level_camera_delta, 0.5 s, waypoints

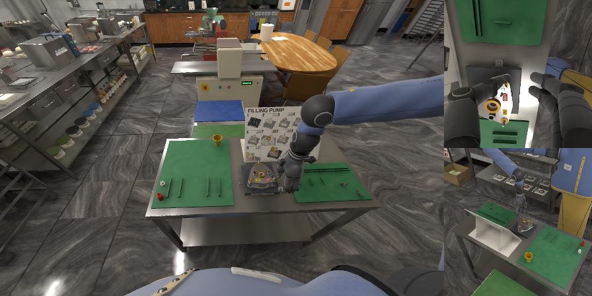R 265 612 369, -1 100 0, 4 0 -100, 50, tips 0 -40 177, 15 33 178, -15 33 178. Base. Camera 717, 0 73 68, 100 0 0

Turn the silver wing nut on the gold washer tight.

R474500478500500500494t500506499i500500500m500500500 B500500500
